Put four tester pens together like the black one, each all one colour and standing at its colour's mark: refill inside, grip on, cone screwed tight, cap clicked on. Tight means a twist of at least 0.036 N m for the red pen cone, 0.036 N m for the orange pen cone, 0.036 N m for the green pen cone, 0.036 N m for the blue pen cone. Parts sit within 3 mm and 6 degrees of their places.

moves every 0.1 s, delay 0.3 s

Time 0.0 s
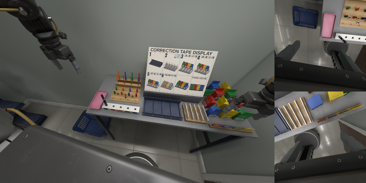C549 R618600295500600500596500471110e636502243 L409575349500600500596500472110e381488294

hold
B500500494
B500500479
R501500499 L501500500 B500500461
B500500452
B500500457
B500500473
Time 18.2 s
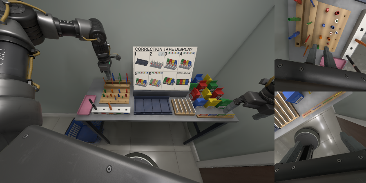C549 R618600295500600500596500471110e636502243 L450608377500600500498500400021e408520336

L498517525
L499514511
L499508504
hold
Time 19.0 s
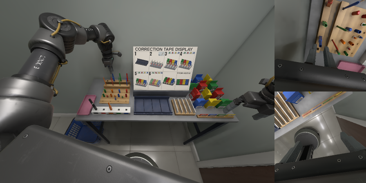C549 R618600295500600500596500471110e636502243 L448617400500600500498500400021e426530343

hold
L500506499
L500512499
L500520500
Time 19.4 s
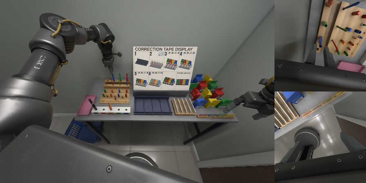C549 R618600295500600500596500471110e636502243 L448617400500600500498500400021e426531343

L500522500
L500517500
L500510500
hold
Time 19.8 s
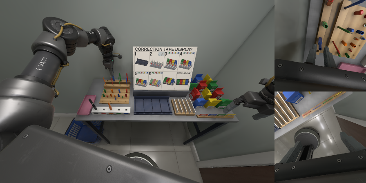C549 R618600295500600500596500471110e636502243 L448622400500600500498500400021e426533344

hold
hold
L500500500500500500479
hold
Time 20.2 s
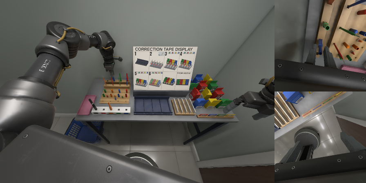C549 R618600295500600500596500471110e636502243 L448626400500600500498500400021e426536344

hold
hold
hold
hold
hold
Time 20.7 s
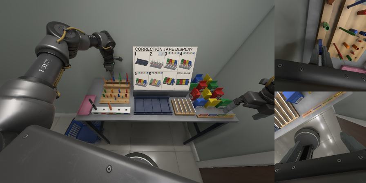C549 R618600295500600500596500471110e636502243 L448626400500600500498500400009e426536344

hold
L500491500
L500480500
L500463500
L501455495
L510466478
L518487458
L523500446
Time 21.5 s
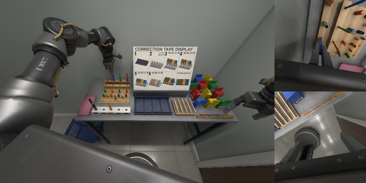C549 R618600295500600500596500471110e636502242 L448619400500600500498500400009e426532343

L524502443
L526503443499500499500
L526503443
L526503443e498493497
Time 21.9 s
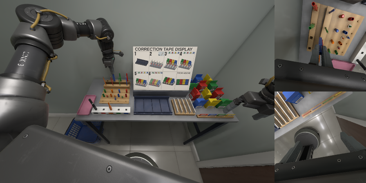C549 R618600295500600500596500471110e636502243 L453610387499600501498501400009e417524340

L526504443e505487497
L525504443e511489499
L525505442e514495502
L525505443
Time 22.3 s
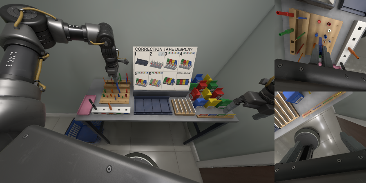C549 R618600295500600500596500471110e636502243 L463611364500600501498501400009e411523338

L525506445
L521507454
L516507466
L509506479
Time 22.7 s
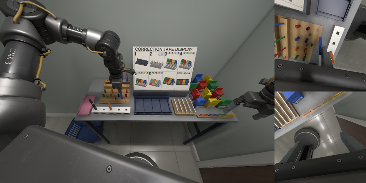C549 R618600295500600500596500471110e636502243 L473613342500600501498501400009e417520338

L504504490
L501503497
hold
hold
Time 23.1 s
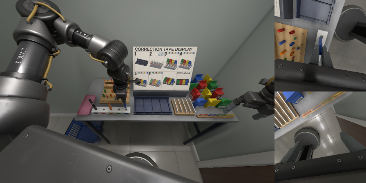C549 R618600295500600500596500471110e636502243 L479615328500600500498500400009e425521340

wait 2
L500501500
L500503500
L500505500
L500506500500501500500
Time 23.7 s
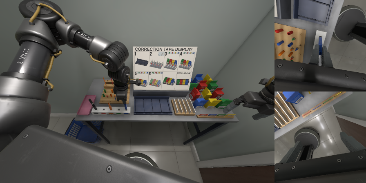C549 R618600295500600500596500471110e636502243 L479616327500600500498500400009e426521340

L500506500
L500506500
L500506500
L499507500
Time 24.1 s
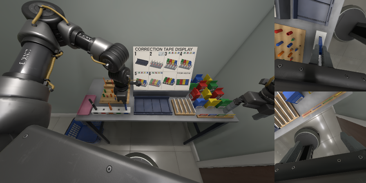C549 R618600295500600500596500471110e636502243 L480618327500600500497500400009e426523341

L499507500
L500506500
L500506500
L500506500
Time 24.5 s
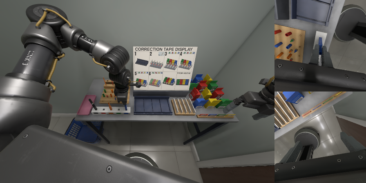C549 R618600295500600500596500471110e636502243 L480620327500600500497500400009e427525341

L500506499
L500506499e502502501
L500506500e504501500
L500506500
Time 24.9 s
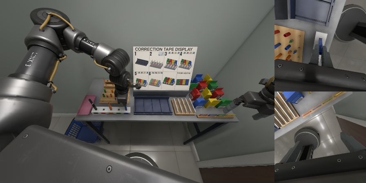C549 R618600295500600500596500471110e636502243 L479623327500600500497500400009e427527342

L500506500
L500506500500500500512
hold
hold
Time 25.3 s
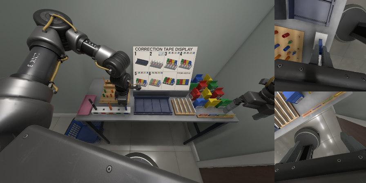C549 R618600295500600500596500471110e636502243 L480625327500600500497500400009e428528342

hold
L500500499
hold
hold
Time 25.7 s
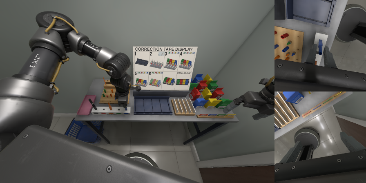C549 R618600295500600500596500471110e636502242 L480627327500600500497500400021e428529343

hold
L500492500
L500481500
L500465500
L499455503
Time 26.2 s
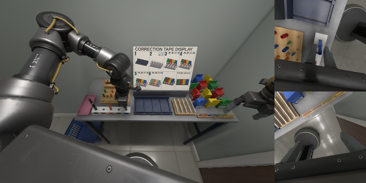C549 R618600295500600500596500471110e636502243 L480627327500600500497500400021e428529343

L495460521
L489474541
L486488555e482496495
L485496559e488498497
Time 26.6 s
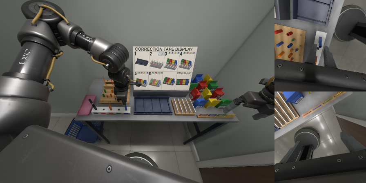C549 R618600295500600500596500471110e636502242 L480615327500600500497500400021e426520340

L486499558
L486500558
L486502557
L486505558501499500500
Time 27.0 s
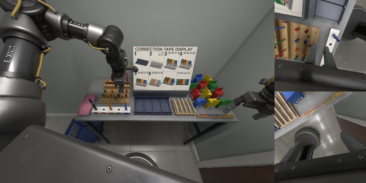C549 R618600295500600500596500471110e636502242 L475608346500600499497499400021e419517337

L485507559
L485508559
L486510557
L487513554e536516509
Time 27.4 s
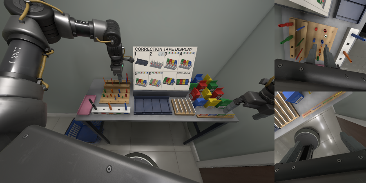C549 R618600295500600500596500471110e636502243 L470608369500600499497499400021e420520339

L490514542
L493513530
L497511515
L499508506
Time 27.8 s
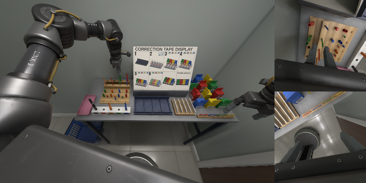C549 R618600295500600500596500471110e636502243 L464612391501600499498499400021e430525342

hold
hold
hold
hold
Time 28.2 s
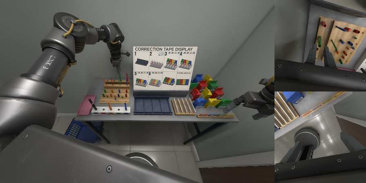C549 R618600295500600500596500471110e636502242 L463616399500600499498500400021e437530343

hold
L499506500
L499513500
L500520500
L500522501e501520504
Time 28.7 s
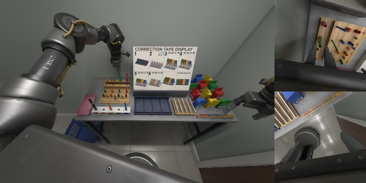C549 R618600295500600500596500471110e636502243 L463617399500600500498500400021e437531343

L500518500e499517503
L500510500e499512502
L500503499
hold
